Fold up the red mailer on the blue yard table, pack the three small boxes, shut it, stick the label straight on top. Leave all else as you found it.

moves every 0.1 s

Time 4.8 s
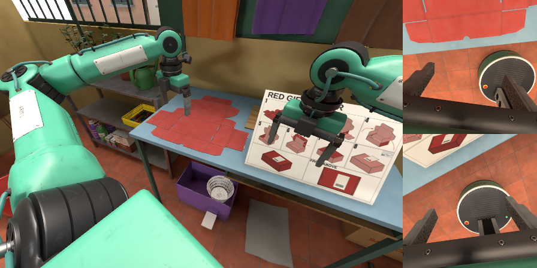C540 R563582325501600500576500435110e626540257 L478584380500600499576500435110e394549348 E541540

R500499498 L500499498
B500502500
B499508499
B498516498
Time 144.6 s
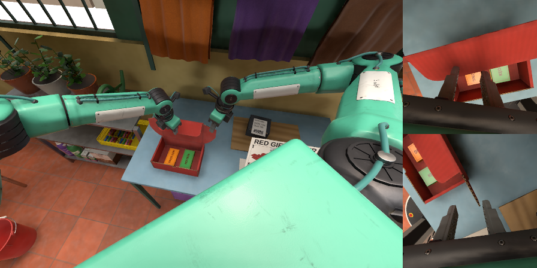C554 R516647361480598505550506587040e616569345 L468654361504598518580508440035e404563293 E470554

L499496498
L498486496
L498473495e496483498
L498462494e495475497
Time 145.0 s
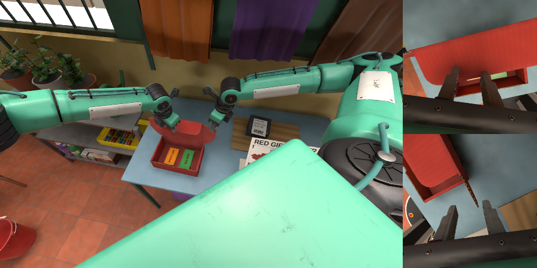C554 R516647361480598505550506587040e616569345 L468647360504598518580508440035e403559292 E470554

L497456496500502500500
L494456499499505499500
L488467504498509499500
L481485509497513498500
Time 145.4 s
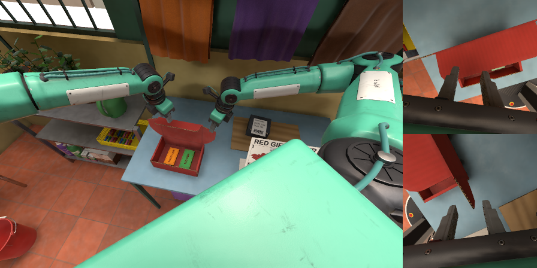C554 R516647361480598505550506587040e616569345 L464631361506599516574506433035e398550290 E470554

L478499511496516498503
L477504512496517498500
L477504512496517498500e500512501
L478503512496517498500
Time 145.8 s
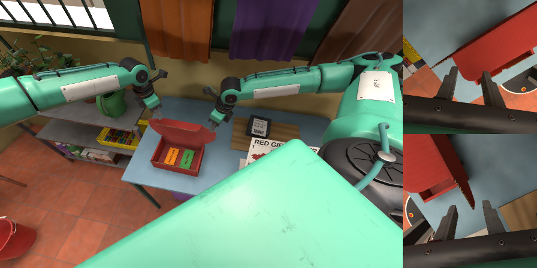C554 R516647361480598505550506587040e617569345 L455633366513599507556499417038e396555288 E470554

L478503511497517498500
L478503511497518498500
L477505512497518498500
L479510513498517498503
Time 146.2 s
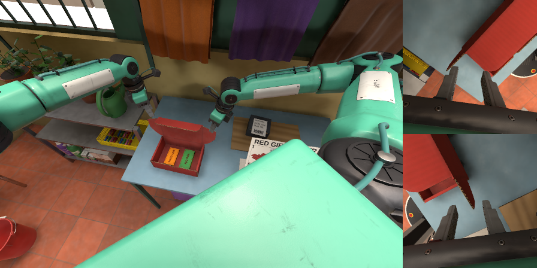C554 R516647361480598505550506587040e617569345 L446635372517599499533493406038e398561290 E470554

L482517512499516497500
L487524510501515497500
L490524508502513498500
L493520506502509498500
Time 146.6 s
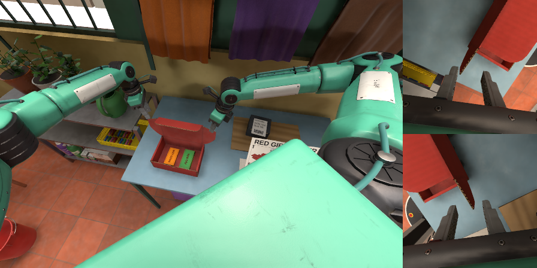C554 R516647361480598505550506587040e617569345 L440645377520598496512493401040e402570291 E470554

L496512503501505499500
hold
hold
hold
hold
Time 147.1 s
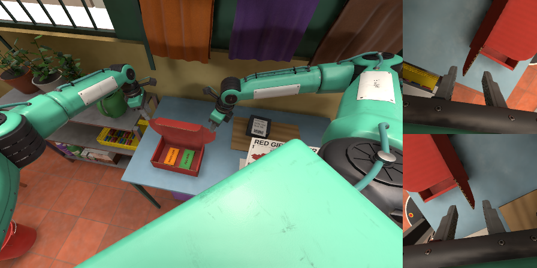C554 R516647361480598505550506587040e617569345 L440647377520598495510493401041e404573292 E470554

L500499499
hold
hold
hold
R497507500 L501507499500501500500e509504503
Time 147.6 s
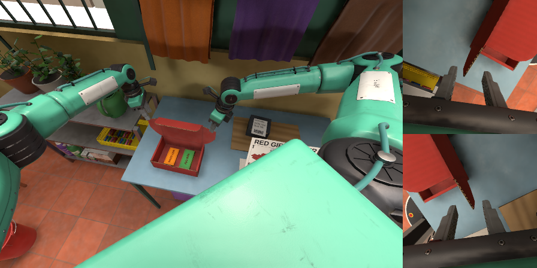C554 R516647361480598505550506587040e617569345 L440647378520598496510493401041e404573292 E470554

R494516501 L503516501e515509505
R494523500500501500500 L503523501500501499500e516515505
R497523500500502500474e491506506 L501524500500500500473
R499517498499506500500 L500518499500495500500
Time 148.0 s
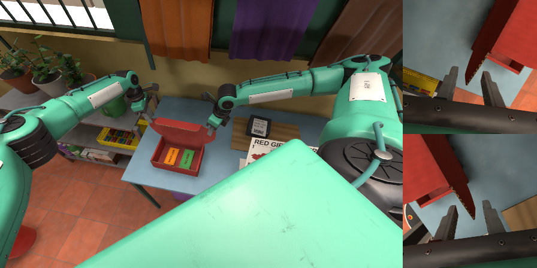C554 R514655362480598504551507586037e613572347 L441656378521598495509493401026e409577293 E470554

R499509498498512501475 L500510497498488500486
R498503494496520503500 L498503493496480499500
R496500490495527505500 L498500489493473498500
R494499487494533508500 L499500485490467496497
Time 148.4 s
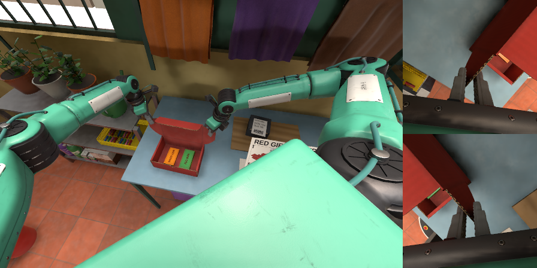C554 R513658360477597505571513569013e613574347 L440659377523597495534487407013e406579292 E470554

R492499486493536511500 L501499483488464494500e486503493
R489499485492536513500 L503499481486464492496e486504493
R487499486491534514500 L505499481485466491509e487507492
R484499488490532515500 L508500481483468490500e490510492
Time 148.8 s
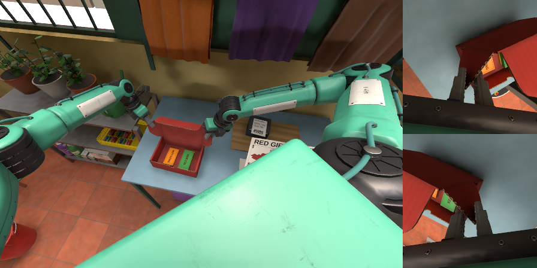C554 R509658355464593509591533524017e617576344 L442658370535593493571468438014e399580289 E470554

R482500490489530515500 L510500483482470490510
R482500493489527515506 L513500485483473492497
R482501497489524514500 L517499488484476493491
R482502499490519511500 L518499491487481494500
